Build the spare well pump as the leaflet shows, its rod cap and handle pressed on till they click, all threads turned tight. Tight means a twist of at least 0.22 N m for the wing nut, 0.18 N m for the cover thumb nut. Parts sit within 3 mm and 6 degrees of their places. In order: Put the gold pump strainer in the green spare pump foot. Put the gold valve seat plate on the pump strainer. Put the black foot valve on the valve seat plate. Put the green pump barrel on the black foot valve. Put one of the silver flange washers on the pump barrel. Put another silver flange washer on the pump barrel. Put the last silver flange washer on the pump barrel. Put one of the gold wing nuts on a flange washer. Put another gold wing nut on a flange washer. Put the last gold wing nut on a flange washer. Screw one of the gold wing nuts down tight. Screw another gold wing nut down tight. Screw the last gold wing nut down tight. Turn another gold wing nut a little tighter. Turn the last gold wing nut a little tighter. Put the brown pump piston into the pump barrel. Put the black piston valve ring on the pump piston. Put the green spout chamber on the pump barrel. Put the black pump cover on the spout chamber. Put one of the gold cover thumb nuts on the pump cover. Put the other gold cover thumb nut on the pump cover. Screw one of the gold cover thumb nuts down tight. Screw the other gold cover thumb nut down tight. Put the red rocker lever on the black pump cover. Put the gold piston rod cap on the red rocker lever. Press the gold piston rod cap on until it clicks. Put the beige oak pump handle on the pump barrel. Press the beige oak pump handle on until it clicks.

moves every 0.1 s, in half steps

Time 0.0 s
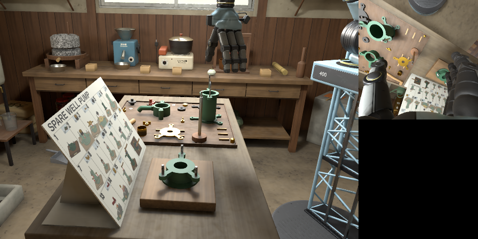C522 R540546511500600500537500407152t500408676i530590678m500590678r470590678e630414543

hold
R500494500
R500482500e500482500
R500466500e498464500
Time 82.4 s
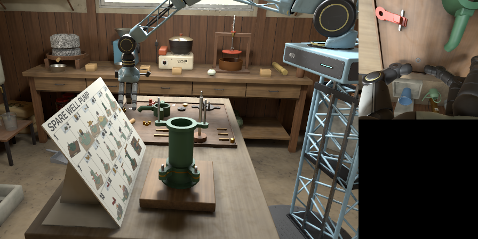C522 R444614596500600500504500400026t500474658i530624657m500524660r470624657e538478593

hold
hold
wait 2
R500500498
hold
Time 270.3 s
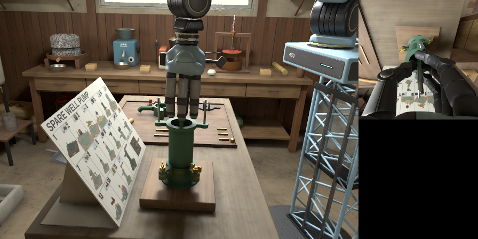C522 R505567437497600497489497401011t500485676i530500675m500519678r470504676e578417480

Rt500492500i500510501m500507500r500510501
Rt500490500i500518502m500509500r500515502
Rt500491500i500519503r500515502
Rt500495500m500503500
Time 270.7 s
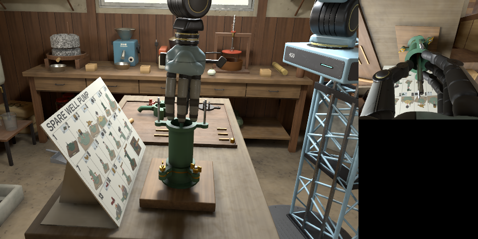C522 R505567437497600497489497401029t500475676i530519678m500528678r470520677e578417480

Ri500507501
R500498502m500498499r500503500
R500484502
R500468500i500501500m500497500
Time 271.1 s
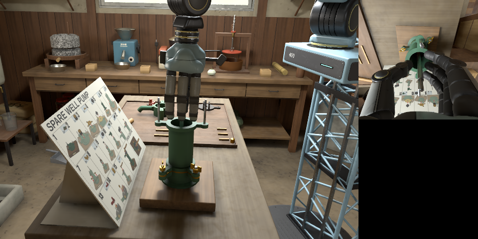C522 R505566437497600497489497401029t500474676i530523678m500527678r470523678e579416481

R500454500m500497500
R500444500
R500434500
R500432500
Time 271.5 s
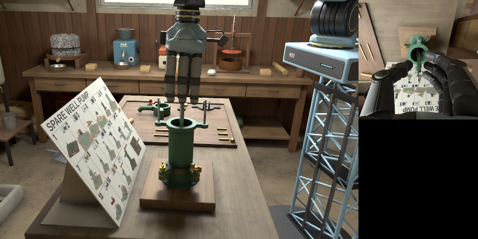C522 R505552437497600497489496401027t500474676i530523678m500524678r470524678e583411485

R500454500
hold
hold
hold
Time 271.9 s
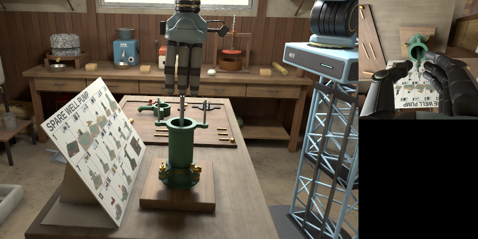C522 R505548437497600497489496401026t500474676i530523678m500524678r470524678e586409486

Ri500501500r500501501
Rt500490503i500514503m500509503r500515504
Rt500471507i500547504m500531506r500542505
Rt500448504i500575493m500550503r500575493
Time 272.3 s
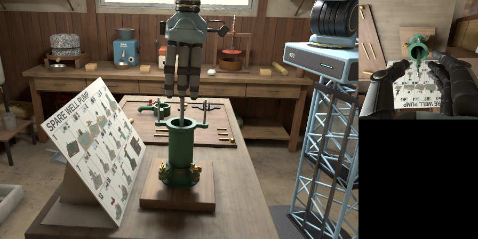C522 R505548437497600497489497401063t500457681i530554684m500544683r470553684e586409486

Rt500444497i500579478m500550498r500580478
Rt500461494i500555475m500537494r500556475
Ri500523486
Rt500489496i500510492r500510491
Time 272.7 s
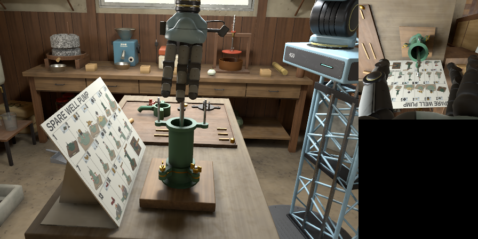C522 R505548437497600497489496401152t500413678i530620661m500588679r470620661e586409486

Rt500494498r500504496
R500494502t500498499m500499500
R500470504t500504500m500495500
R498444514500498500500t500508500m500492500
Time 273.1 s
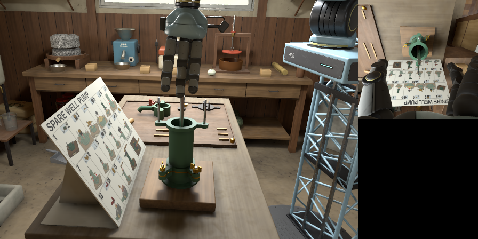C522 R505544437497600497490496401152t500411677i530625657m500586679r470624657e587408487

R501440546500496500500t500510499m500491499
R501454583500494500500t500510499m500490499
R500488607500492498500t500509499m500490499e516474550
R499520617500492498500t500507500m500490500e503484543
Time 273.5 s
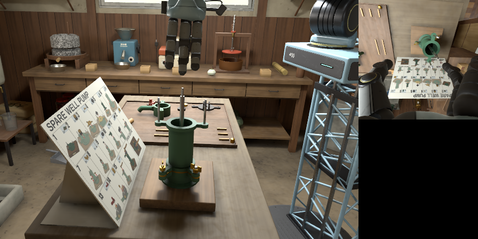C522 R505537456497600496495496400126t500423676i530625657m500573678r470624657e591402497

R499540617500492498500t500506500m500490500
R500544619502492498500t500507500m500489501
R500546621502490500500t500507499m500489500
R501546617502490500500t500508499m500489500
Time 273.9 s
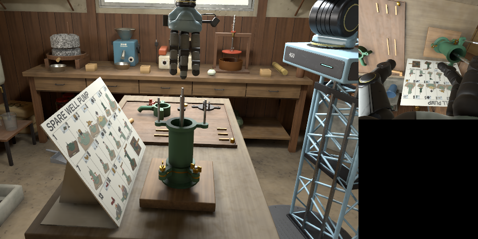C522 R505546479498600496501496400108t500430676i530625657m500561678r470624657e589400507

R501548615502490498500t500508500m500489500
R501548617502490498500t500508500m500489500
R501546617502490500500t500509500m500489495
R501544617502488500500t500509500m500488490e471510539
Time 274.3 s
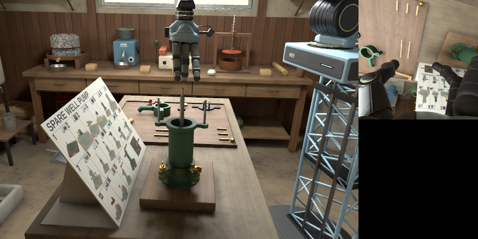C522 R506558507499600497510497401081t500440676i530625657m500545675r470624657e583402517

R501546617502488500500t500510500m500489486e467514541
R501548617502490500500t500509500m500490487e464516548
R501546617502490500500t500509497m500497493e464518554
R501546617502490500500t500510492m500497497e463522558
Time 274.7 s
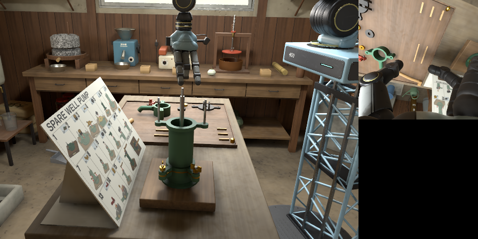C522 R506568533499600498519498402059t500451674i530625657m500534661r470624657e575405528

R501546615502490500500t500511487m500498499e463524562
R501546615502488500500t500511485e464526564
R501546617502488500500t500509490e466530569
R503548617500490500500t500505501i500498501m500491497r500498502e468534571
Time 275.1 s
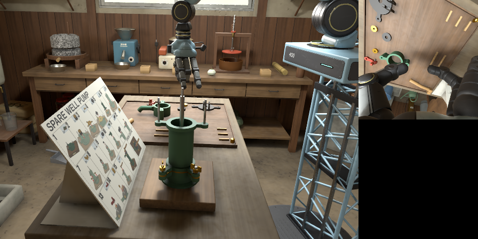C522 R506578558500600499528499404043t500465659i530625657m500532660r470624657e567411543

R501548615500492500500t500495505i500500499m500499500r500501500e469536573
R501550613502492500500t500497499i500501499
R500558609502492500500t500502496m500504501
R500570601502492500500t500504498i500499502m500495498r500498502
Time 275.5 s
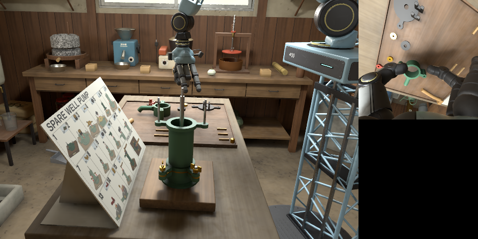C522 R507591583501600499534499406043t500464659i530625656m500530660r470625657e560420560

R501584581502492502500t500509498i500493506m500485494r500494505
R502592557502494502500t500501499i500499500m500502501r500499500
R502582532t500500499i500503497m500506503r500502498
R501564512502498500500t500498499i500503497m500509503
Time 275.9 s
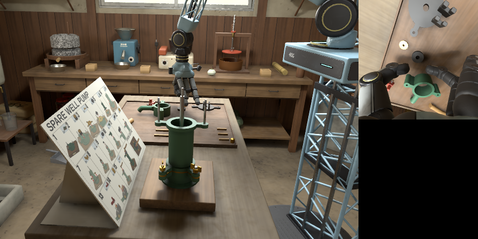C522 R507609594501600499537499407038t500467658i530620662m500529660r470624657e552434573

R502538502i500503497
R500516500i500503497m500502500
R500504500i500507494
hold
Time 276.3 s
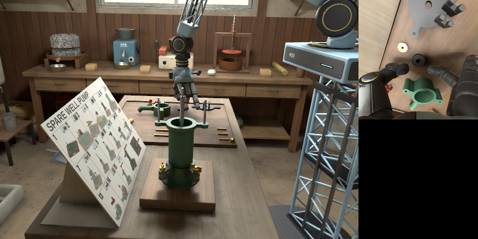C522 R507613594500600500538500407041t500467657i530620662m500531660r470625657e549438575

hold
Ri500504496
hold
R500510498i500503497
R502530496i500503497
